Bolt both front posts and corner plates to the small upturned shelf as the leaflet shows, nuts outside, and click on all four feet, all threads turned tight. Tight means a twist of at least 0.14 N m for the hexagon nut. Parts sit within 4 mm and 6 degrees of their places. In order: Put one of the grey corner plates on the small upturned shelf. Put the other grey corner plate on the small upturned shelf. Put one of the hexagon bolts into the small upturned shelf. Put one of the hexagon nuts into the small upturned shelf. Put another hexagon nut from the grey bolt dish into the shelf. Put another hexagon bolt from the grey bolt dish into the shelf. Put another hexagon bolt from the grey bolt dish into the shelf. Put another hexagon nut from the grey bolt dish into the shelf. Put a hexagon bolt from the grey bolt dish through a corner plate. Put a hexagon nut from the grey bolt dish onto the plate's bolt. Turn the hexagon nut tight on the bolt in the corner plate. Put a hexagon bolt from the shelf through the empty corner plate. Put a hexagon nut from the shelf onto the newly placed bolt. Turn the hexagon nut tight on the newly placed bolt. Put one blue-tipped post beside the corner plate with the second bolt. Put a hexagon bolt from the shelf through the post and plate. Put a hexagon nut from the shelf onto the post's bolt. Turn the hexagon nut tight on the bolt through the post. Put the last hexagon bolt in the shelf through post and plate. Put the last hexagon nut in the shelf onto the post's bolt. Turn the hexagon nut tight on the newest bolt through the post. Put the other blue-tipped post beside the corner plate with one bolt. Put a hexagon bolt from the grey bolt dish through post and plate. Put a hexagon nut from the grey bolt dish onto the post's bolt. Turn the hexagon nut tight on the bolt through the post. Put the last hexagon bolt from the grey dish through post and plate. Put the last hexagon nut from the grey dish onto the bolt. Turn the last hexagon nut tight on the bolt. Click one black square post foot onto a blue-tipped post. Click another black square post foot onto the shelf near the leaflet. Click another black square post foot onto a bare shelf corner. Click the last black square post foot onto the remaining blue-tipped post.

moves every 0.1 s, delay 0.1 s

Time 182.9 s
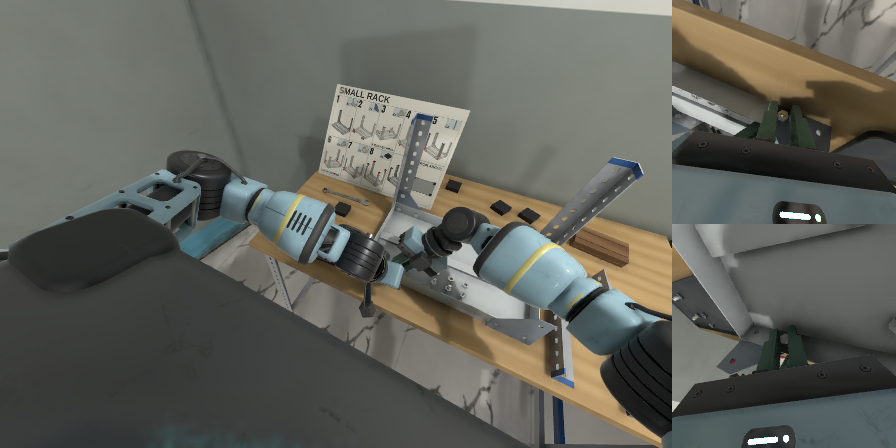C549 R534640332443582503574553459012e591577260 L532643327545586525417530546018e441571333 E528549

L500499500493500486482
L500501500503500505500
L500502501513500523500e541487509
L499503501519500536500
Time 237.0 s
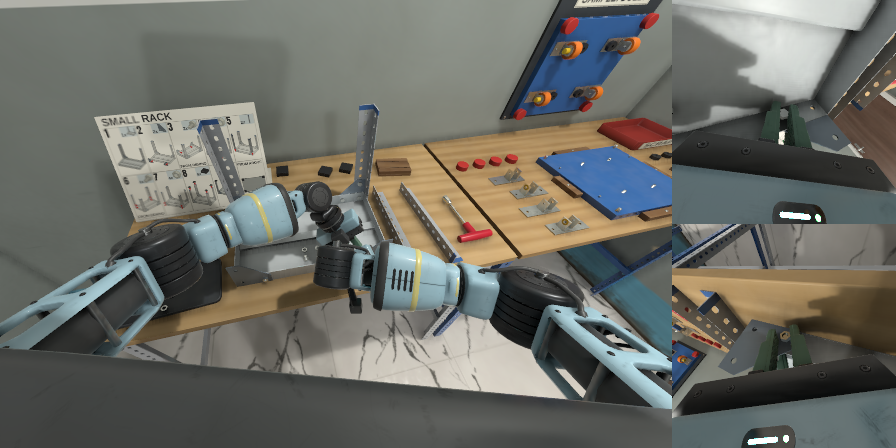C549 R518640337534578552415550481018e573591286 L517643343555581479583447516012e432583302 E505549

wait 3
R499502500497500516482
R498503499493500534500
R498503498489500547500e558512473
R497502498488500552500
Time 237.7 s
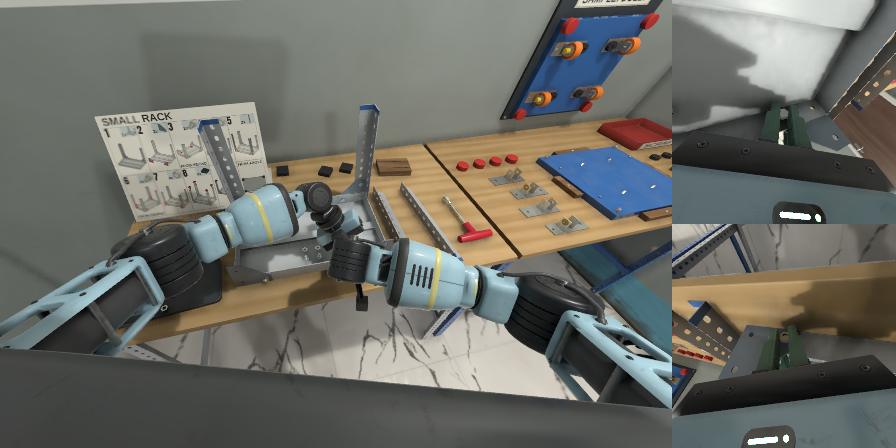C549 R518641337515586548406528479012e582593283 L517643343555581479583447516012e432583302 E505549

R497502498489501549500
R498500498491501542500
R499500498494501525500
R499500499498501506510
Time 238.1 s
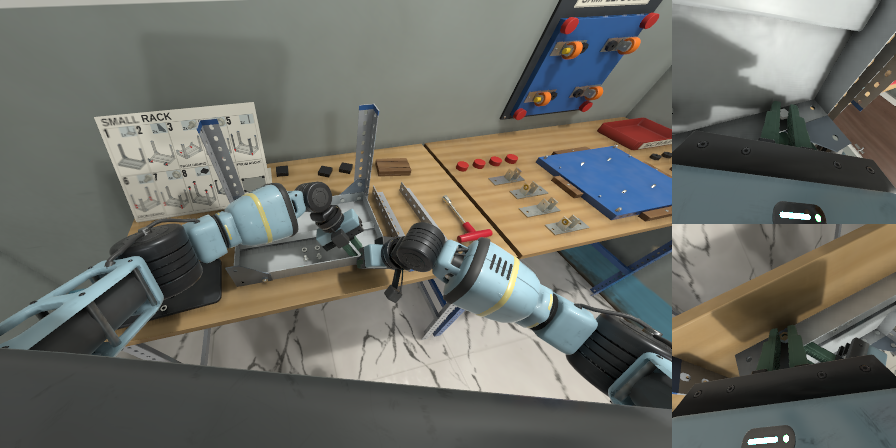C549 R517640337453581535412457480012e602598268 L517643343555581479584448516012e432583302 E505549

R500501499503500484506
R500502499507500467500e477489528
R501501500510500454500
R503499501511500448500
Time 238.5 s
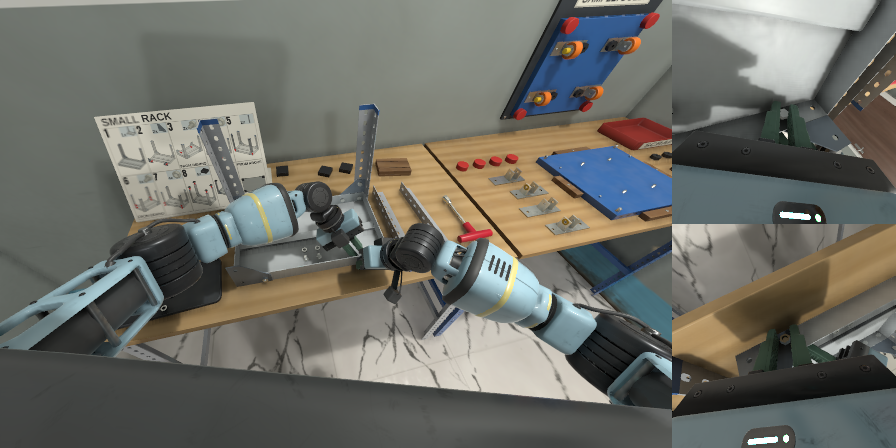C549 R517641336466586537406472479018e599597272 L517642343555581479583447516012e432583302 E505549

R502497502511501450500
R502497501510501457500e444488524
R501497500506500474500
R501498500502500493482
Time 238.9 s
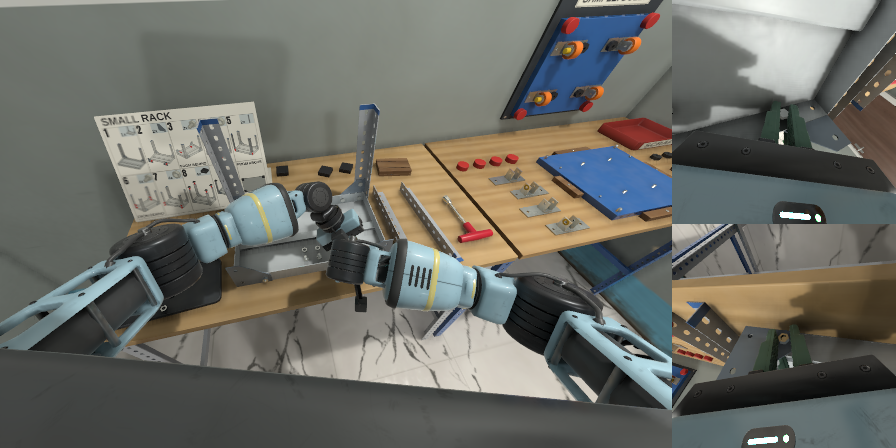C549 R517641337528582551411542481018e576591285 L517642343555581479583447516012e432583302 E505549

R500501499496500515500
R500503499492500533500
R499504498489500546500
R498503498488500552500e559513464
